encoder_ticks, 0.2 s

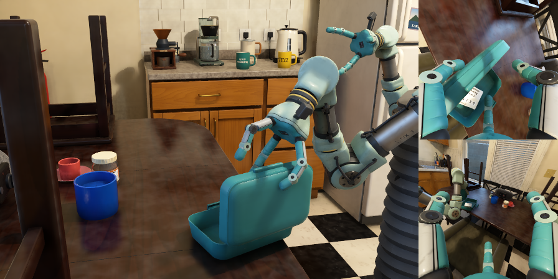R joints 36 27 3 132 -111 89 -105, 417 -94 360, 28 96 -7, 90 -29 -34, 142, tips 0 -82 147, 71 41 147, -71 41 147. L joints 39 6 41 128 9 -139 -144, 373 574 175, 19 68 -70, 40 60 69, 96, tips 0 56 147, 48 -28 147, -49 -28 147. Torso joints 303. Camera 55 1215 464, 54 -79 -30, -83 -56 0
2458,2359,2082,3554,787,3060,848,142,0,-82,147,71,41,147,-71,41,147,2497,2115,2509,3501,2151,471,405,96,0,56,147,48,-28,147,-49,-28,147,303

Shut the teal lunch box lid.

2457,2359,2082,3554,787,3060,849,142,0,-82,147,71,41,147,-71,41,147,2503,2125,2415,3401,2069,477,444,96,0,55,147,47,-29,147,-49,-28,147,303
